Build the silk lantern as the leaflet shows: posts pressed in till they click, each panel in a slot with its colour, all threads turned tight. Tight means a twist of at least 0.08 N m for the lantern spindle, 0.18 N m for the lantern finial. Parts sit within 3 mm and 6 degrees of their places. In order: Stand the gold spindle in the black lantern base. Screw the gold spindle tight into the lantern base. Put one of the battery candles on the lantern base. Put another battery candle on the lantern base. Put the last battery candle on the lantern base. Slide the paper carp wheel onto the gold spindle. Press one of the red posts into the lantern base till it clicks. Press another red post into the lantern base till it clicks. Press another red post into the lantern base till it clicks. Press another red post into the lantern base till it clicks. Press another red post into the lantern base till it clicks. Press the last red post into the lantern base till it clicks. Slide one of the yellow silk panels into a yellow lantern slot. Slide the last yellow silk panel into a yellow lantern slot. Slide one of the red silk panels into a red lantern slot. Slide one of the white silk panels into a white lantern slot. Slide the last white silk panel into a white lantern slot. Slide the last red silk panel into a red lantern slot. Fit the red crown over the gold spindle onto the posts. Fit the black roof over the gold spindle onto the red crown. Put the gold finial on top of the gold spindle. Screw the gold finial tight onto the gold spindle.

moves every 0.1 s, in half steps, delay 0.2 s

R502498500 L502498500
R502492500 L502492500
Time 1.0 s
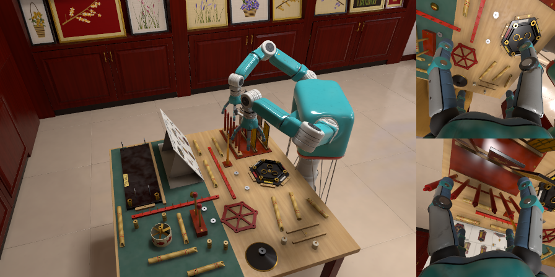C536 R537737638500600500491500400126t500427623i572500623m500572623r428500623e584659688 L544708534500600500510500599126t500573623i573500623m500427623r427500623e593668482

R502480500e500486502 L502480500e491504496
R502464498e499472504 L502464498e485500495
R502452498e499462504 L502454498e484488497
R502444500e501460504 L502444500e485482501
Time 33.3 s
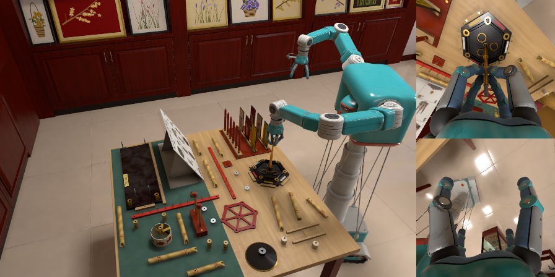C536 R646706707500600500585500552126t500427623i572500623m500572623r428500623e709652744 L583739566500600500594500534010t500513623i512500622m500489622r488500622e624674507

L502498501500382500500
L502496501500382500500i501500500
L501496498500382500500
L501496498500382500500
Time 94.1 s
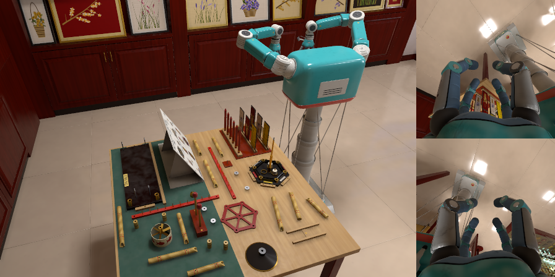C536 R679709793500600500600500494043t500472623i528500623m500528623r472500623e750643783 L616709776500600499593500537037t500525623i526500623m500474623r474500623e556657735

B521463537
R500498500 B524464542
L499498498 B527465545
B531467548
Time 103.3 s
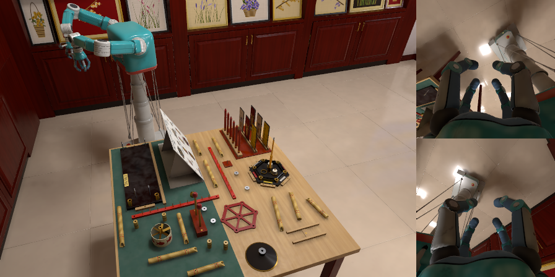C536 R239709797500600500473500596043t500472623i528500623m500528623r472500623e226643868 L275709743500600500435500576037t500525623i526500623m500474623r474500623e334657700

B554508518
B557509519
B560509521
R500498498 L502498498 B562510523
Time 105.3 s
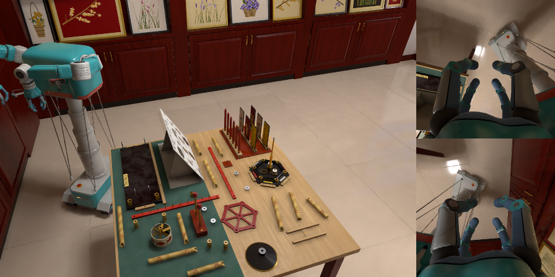C536 R196709626500600500417500555043t500472623i528500623m500528623r472500623e141643678 L259709610500600501401500515037t500525623i526500623m500474623r474500623e331657618

B578523533
L503498499 B577524534
B576524534
B575525533
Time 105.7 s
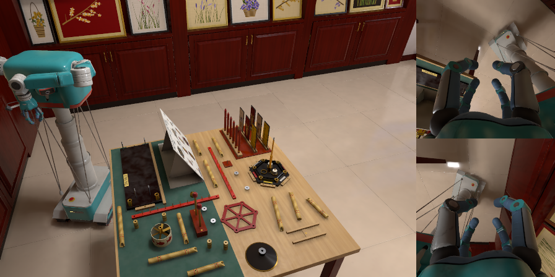C536 R206709579500600500408500538043t500472623i528500623m500528623r472500623e142643612 L271709575500600501400500496037t500525623i526500623m500474623r474500623e341657595

B574526532
R501498501 B573527532
B572528531
B570529529
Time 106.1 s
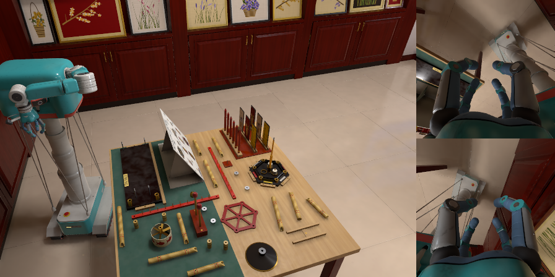C536 R221709540500600500403500522043t500472623i528500623m500528623r472500623e153643563 L286709547500600501402500479037t500525623i526500623m500474623r474500623e353657578

B568530528
B566531527
B564531526
B562532524
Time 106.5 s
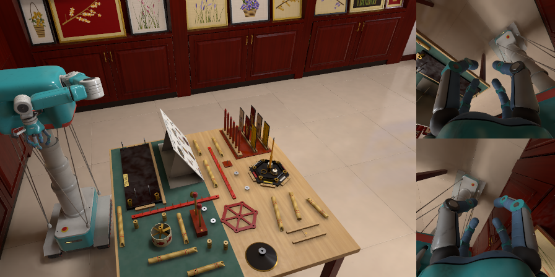C536 R239709511500600500400500509043t500472623i528500623m500528623r472500623e166643529 L302709526500600501406500467037t500525623i526500623m500474623r474500623e362657567

B559533523
B557534521
B556535520
B554535518
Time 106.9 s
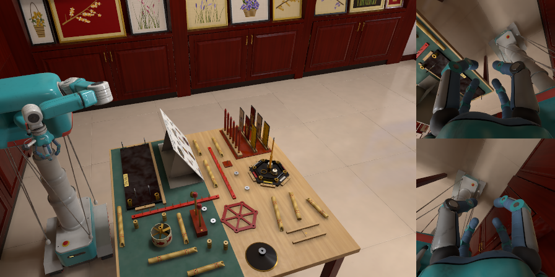C536 R261709483500600500400500495043t500472623i528500623m500528623r472500623e186643490 L321709506500600501411500454037t500525623i526500623m500474623r474500623e375657556

B552536516
B551537514
B550537513
B548538511
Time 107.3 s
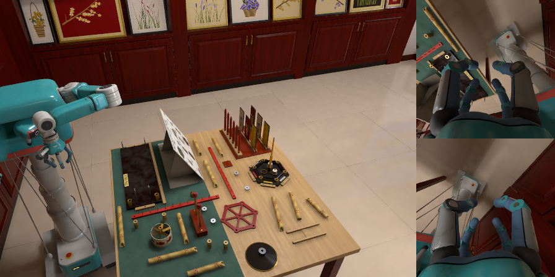C536 R284709460500600500402500482043t500472623i528500623m500528623r472500623e213643454 L341709492500600501418500442037t500525623i526500623m500474623r474500623e390657547

B546539508
B544539506
L497496503 B541539504
B539540502
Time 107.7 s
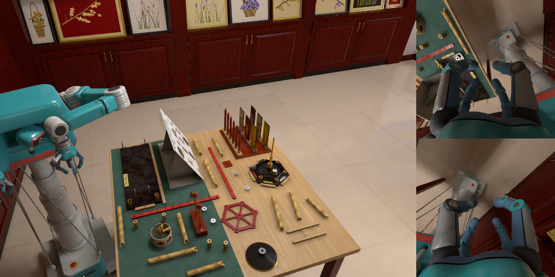C536 R301709448500600500403500474043t500472623i528500623m500528623r472500623e228643437 L355709484499600501423500436037t500525623i526500623m500474623r474500623e397657543

B536540499
B532541497
B528541495
B525542493
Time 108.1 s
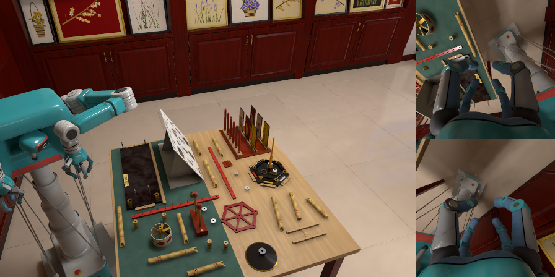C536 R316709437500600500405500467043t500472623i528500623m500528623r472500623e244643422 L367709477499600501428500431037t500525623i526500623m500474623r474500623e405657539

B522542490
B518542487
B514543485
B510543483
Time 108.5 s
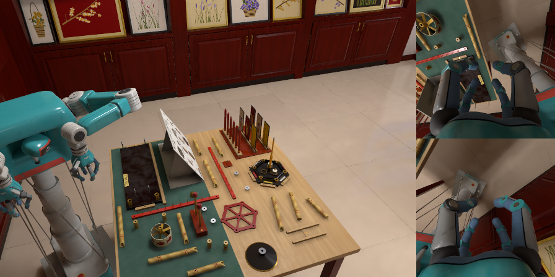C536 R325709431500600500407500463043t500472623i528500623m500528623r472500623e256643411 L375709473499600501431500428037t500525623i526500623m500474623r474500623e411657537

B507543480
B506543488
B506542505
B509542519
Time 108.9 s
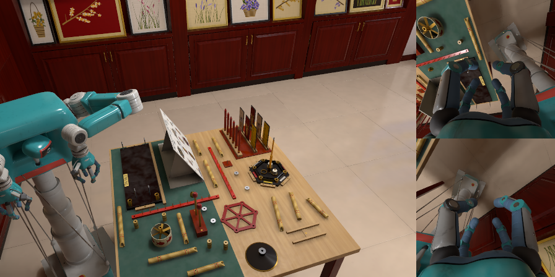C536 R325709430500600500406500465043t500472623i528500623m500528623r472500623e256643410 L375709471500600501430500429037t500525623i526500623m500474623r474500623e413657534

B512543528
R504498500 L504500500 B514544530
B516545535
B519547541
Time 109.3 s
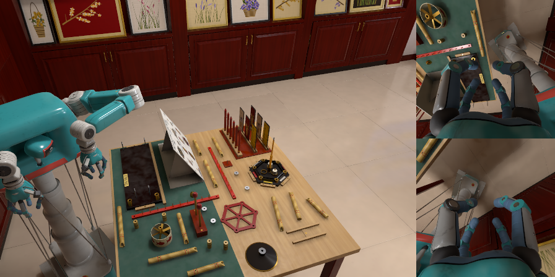C536 R337709432500600500411500455043t500472623i528500623m500528623r472500623e268643406 L383709478499600500438500421037t500525623i526500623m500474623r474500623e413657542

B520548546
L502498502 B521550552
B522552555
R500498502 B522554556
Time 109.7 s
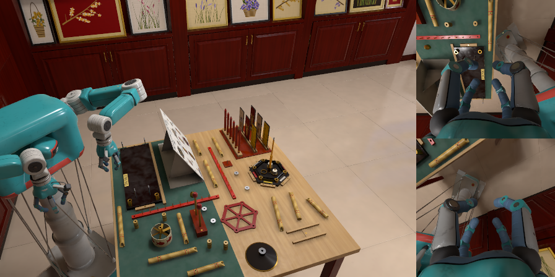C536 R359709436500600500421500439043t500472623i528500623m500528623r472500623e295643398 L395709490499600500454500411037t500525623i526500623m500474623r474500623e413657559

B522556556
B522558554
B521560549
L500498500 B518562544
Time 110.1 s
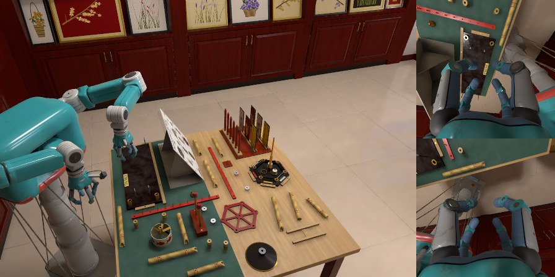C536 R388709449500600500439500420043t500472623i528500623m500528623r472500623e340643395 L409709510499600500478500402037t500525623i526500623m500474623r474500623e408657583

B516564537
B515567529
B512568520
B508570511
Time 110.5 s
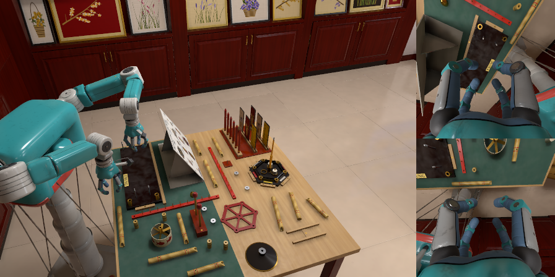C536 R407709461500600500455500411043t500472623i528500623m500528623r472500623e369643400 L416709525499600500496500400037t500525623i526500623m500474623r474500623e402657597

L496496499 B505571501
B502573489
R494496498
L497496498
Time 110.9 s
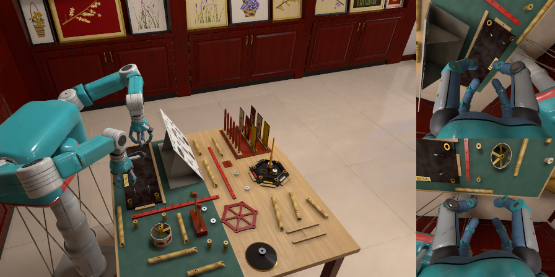C536 R414709466500600500461500408043t500472623i528500623m500528623r472500623e380643403 L419709531499600500503500400037t500525623i526500623m500474623r474500623e400657601

hold
hold
hold
R501498506
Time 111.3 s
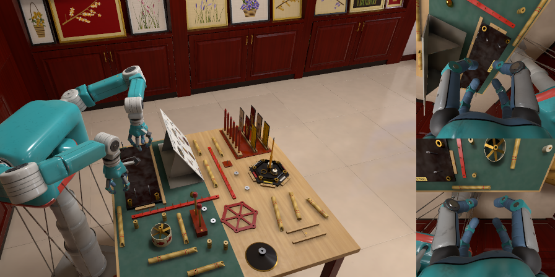C536 R411709461501600500456501410043t500472623i528500623m500528623r472500623e374643400 L419709526499600500498500400037t500525623i526500623m500474623r474500623e403657598

R501498498
hold
hold
B500500503
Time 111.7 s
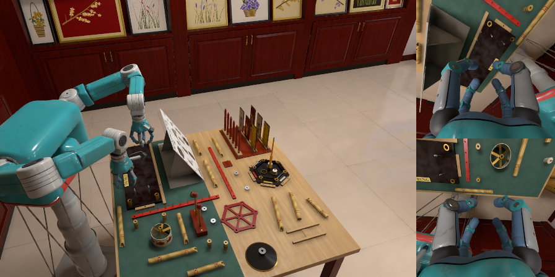C536 R412709461500600500455500411043t500472623i528500623m500528623r472500623e374643400 L421709526499600500497500400037t500525623i526500623m500474623r474500623e405657597

R499498509 L499498509 E490501
R507500507499498502500 L505502508500498500500 E466503
R510502504499498502500 L503500507500498500500 E433505
R491492504 L488492505 E401508
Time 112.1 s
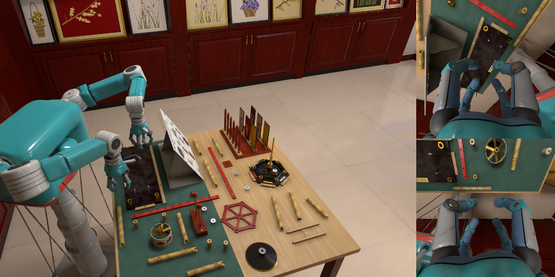C536 R412709461500600500456500410043t500472623i528500623m500528623r472500623e373643399 L421709526499600500497500400037t500525623i526500623m500474623r474500623e407657596

R487492498501500498500 L490494497 E375511
R498498493500502500500 L503498492500502500500 E361512
R503502495 L508500493 E359512
R498498500500502500500 E371511
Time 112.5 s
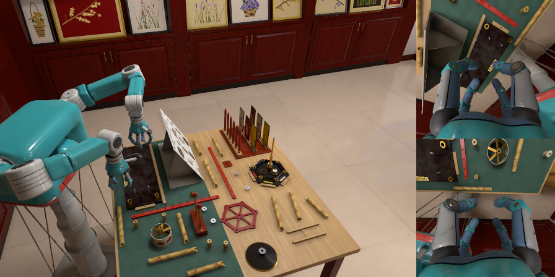C536 R411709462500600500457500410043t500472623i528500623m500528623r472500623e375643400 L420709527500600500499500400037t500525623i526500623m500474623r474500623e405657598

E395509
R496496499 E429506
hold
hold
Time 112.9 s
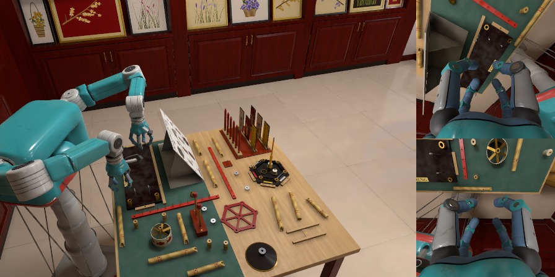C536 R411709462500600500456500410043t500472623i528500623m500528623r472500623e375643400 L420709526500600500498500400037t500525623i526500623m500474623r474500623e405657597

hold
hold
hold
hold
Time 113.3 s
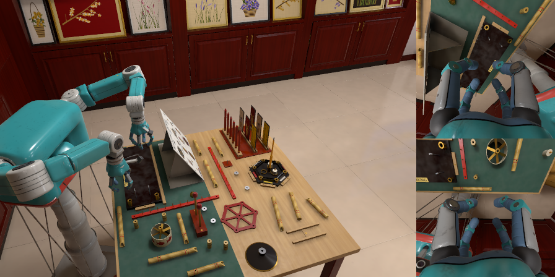C536 R412709462500600500456500410043t500472623i528500623m500528623r472500623e375643400 L420709526500600500498500400037t500525623i526500623m500474623r474500623e405657598

hold
R489496488500502500500 L501506488499492498500t500508500i508500500m500492500r492500500
R478496468500506500500 L505518472495480496500t500517500i516500500m500484500r484500500
R464496438500510500500 L513536448492464493500t500523499i523500500m500476499r477500500
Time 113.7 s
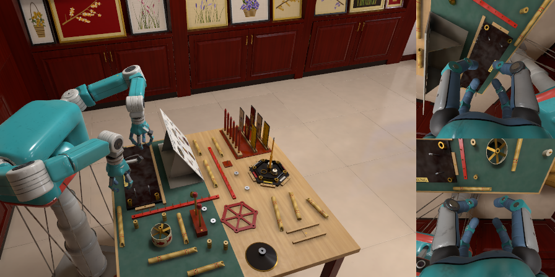C536 R411709461500600500455500411043t500472623i528500623m500528623r472500623e374643399 L421710525500600500500500400040t500527623i527500623m500473623r473500623e405657597

R452494410500514500500 L519552426490448490500t500526499i527500500m500473499r473500500
R442492397500518500500 L523562413486438487500t500522500i524500500m500476500r476500500
R438494393500520500500e405502420 L526564409482434487500t500514500
R439494394500520500500e397506426 L526564409478434489500
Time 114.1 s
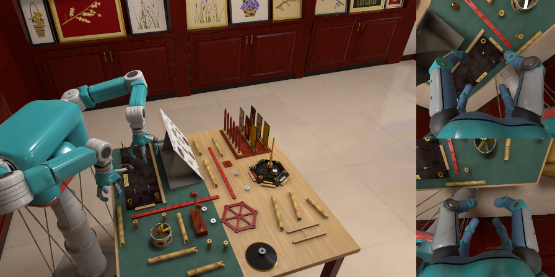C536 R402708443500600500446500416043t500472623i528500623m500528623r472500623e361643384 L425721510508599494535491407098t500557623i555500624m500445624r445500624e409663586

R440492393500518500500e394516434 L524566410477434492500
R440492392498518501500e389520442 L526566409476434493500
R440494392498520501500e386524452 L528566408474434494500
R441494398499518503500e388526465 L526566409472436495500
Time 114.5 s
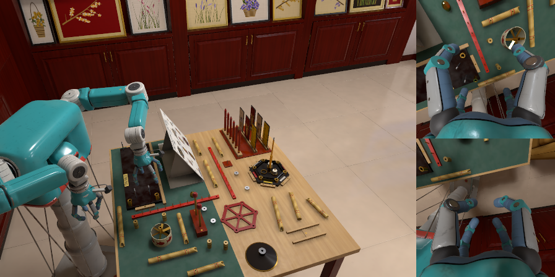C536 R391708423501600500436501423043t500472623i528500623m500528623r472500623e343644372 L430734493518597486570477432112t500563623i563500623m500438624r438500623e411669574

R444494405501516502500 L526566409470436496500
R458494425500514500500 L528566408467438497500
R473496449498510501500 L526564409465440498500
R488496477 L523564424470450498500
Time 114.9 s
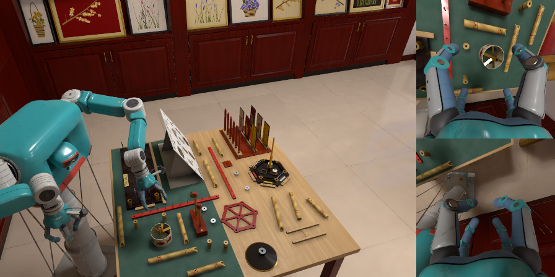C536 R378707399501600501426501433043t500472623i528500623m500528623r472500623e314652363 L437750470530592476593465485112t500563623i563500623m500437624r437500623e408685553

R497496495 L519560442477462499500
L510544468486478499500
L502526490
L500512500
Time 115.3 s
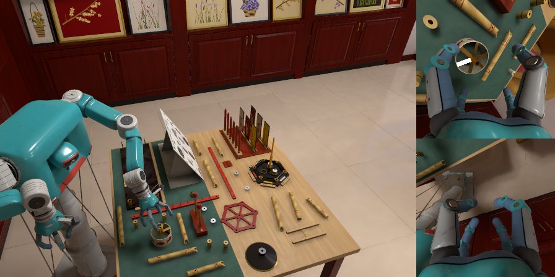C536 R377707396500600500424500435043t500472623i528500623m500528623r472500623e312652363 L441763457538588471592466518112t500563623i563500623m500437624r437500623e401697540

hold
L498498501500500500500
hold
hold
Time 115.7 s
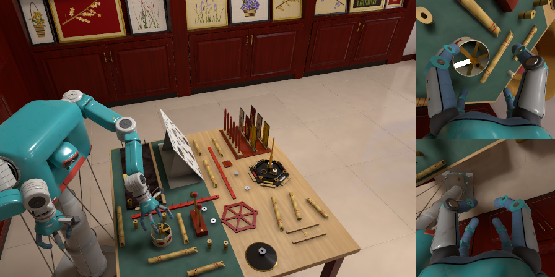C536 R377707396500600500424500435043t500472623i528500623m500528623r472500623e312652363 L441765457539587471592466519112t500563623i563500623m500437624r437500623e401698540

hold
hold
hold
hold
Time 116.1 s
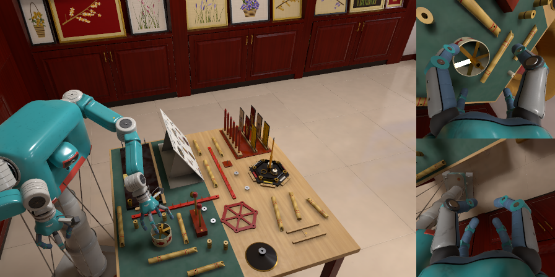C536 R377707396500600500424500435043t500472623i528500623m500528623r472500623e312652363 L441765457538587471592466519112t500563623i563500623m500437624r437500623e401698540

L496516502
L496536505
L495548503
L496550502
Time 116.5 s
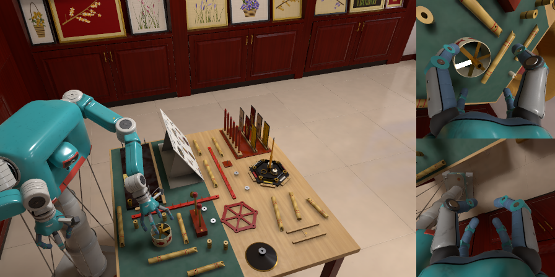C536 R377707396500600500424500435043t500472623i528500623m500528623r472500623e312652363 L441769457538588471592466519112t500563623i563500623m500437624r437500623e400700540

L498552501
L498550501
L500538500
L500526500
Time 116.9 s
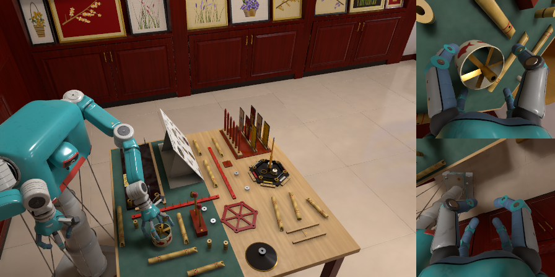C536 R377707396500600500424500435043t500472623i528500623m500528623r472500623e312652363 L440781457538588471592466519112t500563623i563500623m500437624r437500623e396707537

hold
L498502501
hold
Lt500494500i496500500m500503500r503500500
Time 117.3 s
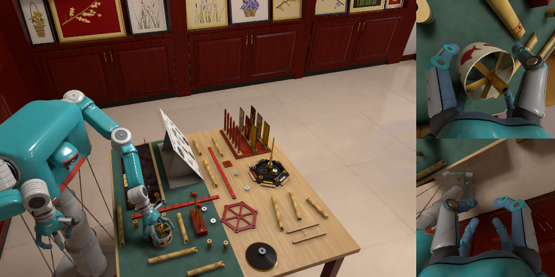C536 R377707396500600500424500435043t500472623i528500623m500528623r472500623e312652363 L441784457538588471592466519112t500563623i563500623m500437624r437500623e394710535

L498496501t500493500i495500500r504500500
Lt500495500m500503500r504500500
Li495500500m500503500r504500500
Li495500500m500503500r504500500
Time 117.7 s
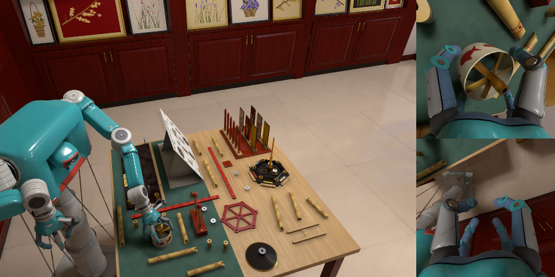C536 R377707396500600500424500435043t500472623i528500623m500528623r472500623e312652363 L441784457538588471592466519103t500557623i559500623m500440624r441500623e394709535

Lt500499500i495500500m500503500r504500500
Lt500498500i495500500m500504500r504500500
Lt500497500i495500500r504500500
Lt500497500i495500500m500504500r504500500
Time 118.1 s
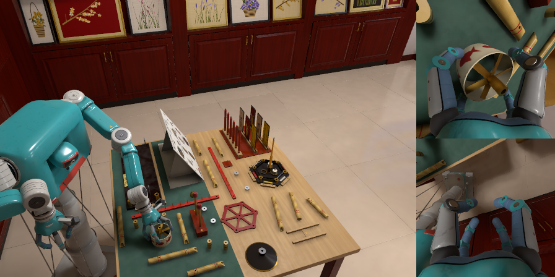C536 R377707396500600500424500435043t500472623i528500623m500528623r472500623e312652363 L441784457538588471592466519099t500556623i553500623m500443624r445500623e394709535

Lt500497500i499500500m500504500r499500500
Lt500502500i501500500r499500500
Lm500499500
Lt500496500i493500500m500504500r507500500
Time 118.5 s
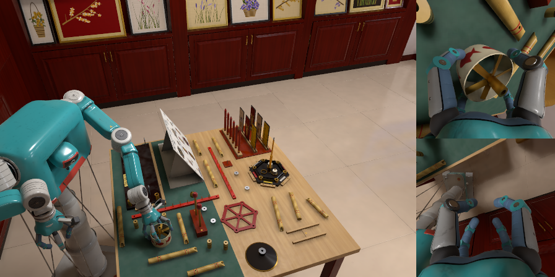C536 R377707396500600500424500435043t500472623i528500623m500528623r472500623e312652363 L441784457538588471592466519095t500555623i553500623m500447623r445500623e394709535

Lt500491500i487500500m500511500r513500500
Lt500488500i483500499m500515499r516500499
Lt500490500r515500500
Lr515500500
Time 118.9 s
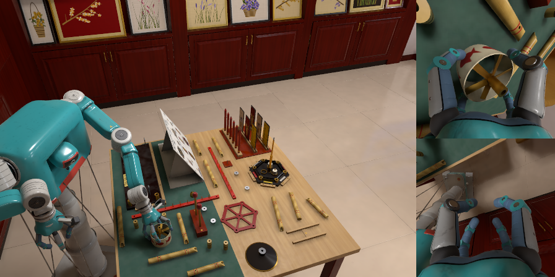C536 R377707396500600500424500435043t500472623i528500623m500528623r472500623e312652363 L441784457538588471592466519092t500553623i551500623m500448623r447500623e394709535

Lm500513500
hold
hold
R512508501499508498500 L496488514500502500500
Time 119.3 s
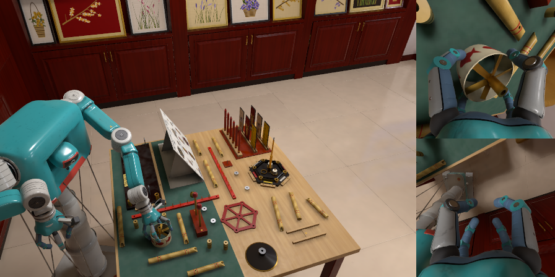C536 R377707396500600500424500435043t500472623i528500623m500528623r472500623e312652363 L441784457538588471592466519091t500553623i551500623m500448623r447500623e394709535

R528522501500516496500 L489478531501506502500
R550538505501528493500 L485462556501510502500
R568552504500540491500 L478450573501514502500
R581562502500548491500 L474440587504518503500e551448607
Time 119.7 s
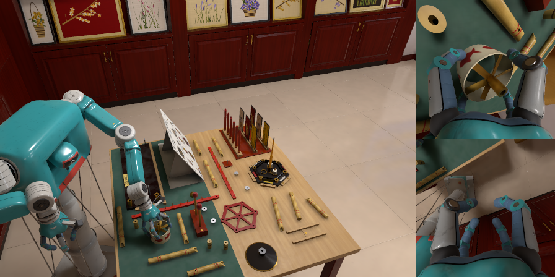C536 R383712397503600500417502444043t500472623i528500623m500528623r472500623e317652363 L439780464537588469593466515091t500553623i551500623m500448623r447500623e401706546

R588570503501552490500 L470434596504520503500e541438614
R592574503502554487500 L469430598502520504500
R595574503502554487500e588516521 L469428598502520504500
R593572504504556486500 L469428598504520503500
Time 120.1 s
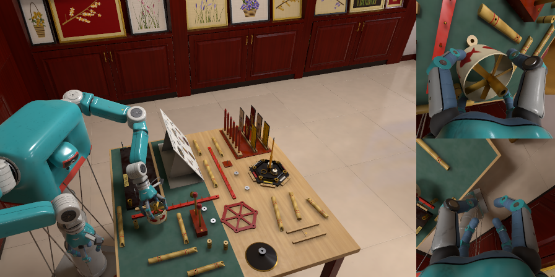C536 R402727397509600499403508479043t500472623i528500623m500528623r472500623e335654365 L433767483532589466594467501091t500553623i551500623m500448623r447500623e410694570

R595572503504556486500 L469428598502520504500
R594574502506554486500 L469428598502522504500
R595574503508554485500 L469428598501522502500e472434604
R595572503509554486500 L469428598501520502500e461430605
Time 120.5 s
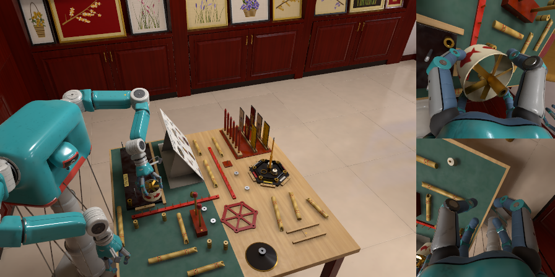C536 R423744398516599497404517520043t500472623i528500623m500528623r472500623e354661371 L427752505525589463594468486091t500553623i551500623m500448623r447500623e409681594

R593572504510554485500 L469428598501520502500
R595572503510554485500 L471428598498522501500
R594574502510554485500 L471430598498522501500
R585570502511548487500 L470428596498520501500
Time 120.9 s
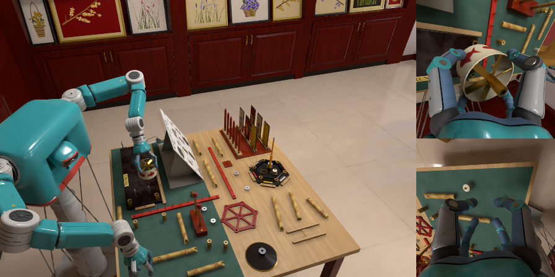C536 R444760399524597496421522558043t500472623i528500623m500528623r472500623e370674381 L420737526519590460591468472091t500553623i551500623m500448623r447500623e398668617

R570568503509540488500 L470428596498520501500
R544554501507526492500 L471428598498522501500
R518534499 L471428598498522501500
R504514498 L469428598497520499500
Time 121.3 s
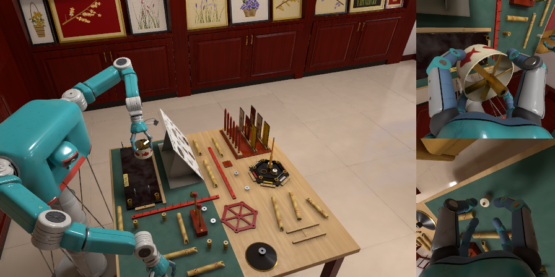C536 R459775400529595496443521579043t500472623i528500623m500528623r472500623e379690394 L414722547512589456585468459091t500553623i551500623m500448623r447500623e377659636

R498504501499500498500 L471428598497520499500
L472430597497520499500
R499496498 L472432592496520500500
L477442576496516500500
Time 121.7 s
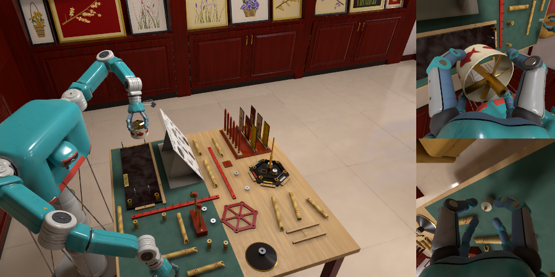C536 R460778400530595495444522580043t500472623i528500623m500528623r472500623e380692396 L408707569506588454578467447091t500553623i551500623m500448623r447500623e354654646

L484458554497512499500e454502507
L491476530
L497490511
hold
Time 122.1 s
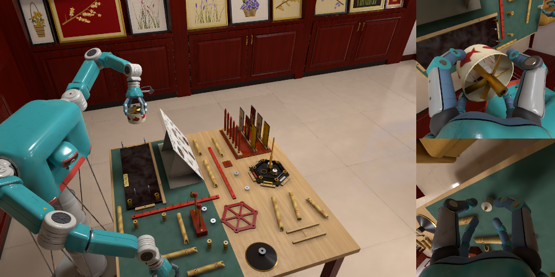C536 R460778399530595495444522580043t500472623i528500623m500528623r472500623e380693395 L404698581502587451573465441091t500553623i551500623m500448623r447500623e342654648

hold
L498498501500502500500
hold
L498498501500500500500
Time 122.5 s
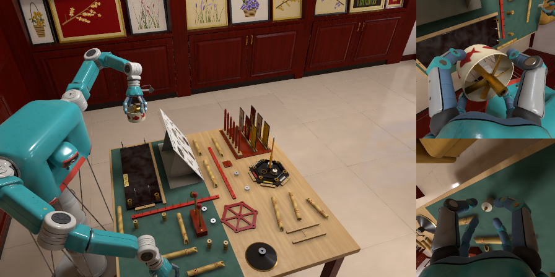C536 R460777399530595495444522580043t500472623i528500623m500528623r472500623e380692395 L404698581502587451572465440091t500553623i551500623m500448623r447500623e342654648

hold
hold
hold
R504512507
R508528511
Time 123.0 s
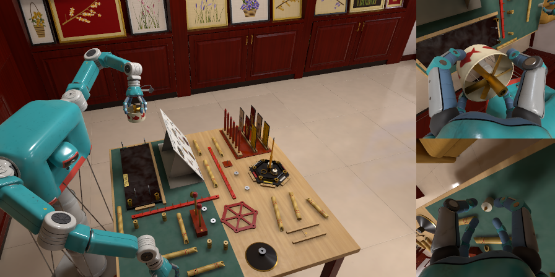C536 R460778399530595495444522580043t500472623i528500623m500528623r472500623e380692395 L404698581502587451572465440091t500553623i551500623m500448623r447500623e342654648

R507538508
R503536501
R497528499
R498516501
